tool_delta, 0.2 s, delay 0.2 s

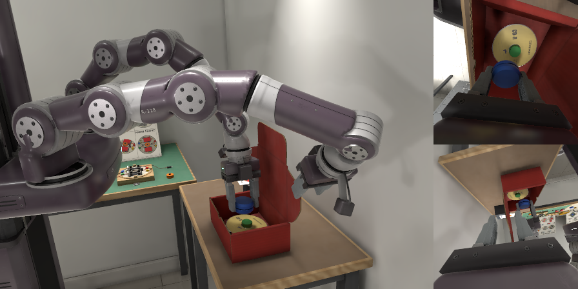R 174 329 686, -19 71 67, -97 -2 -25, 40. L 44 444 855, 4 99 -14, 96 1 29, 55. Base. Camera 543, -2 30 95, 100 7 0

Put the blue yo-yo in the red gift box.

R500500500 L453487560501496505485 B500500500
